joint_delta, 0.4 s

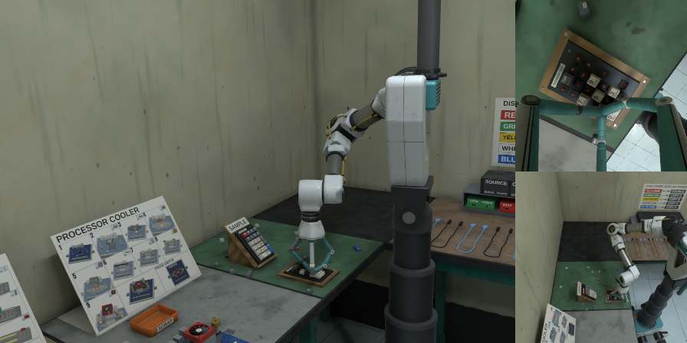R joints 63 38 -118 127 43 -72 -66, 314 -78 6, 0 0 -100, -98 20 0, 0, tips 0 -4 166, 6 4 167, -6 4 167. Torso joints 506. Base. Camera -156 1266 724, 42 -88 -24, -91 -42 -6

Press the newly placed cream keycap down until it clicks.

R503501501508504494503501t500505498i492495496m507495496 B500500500
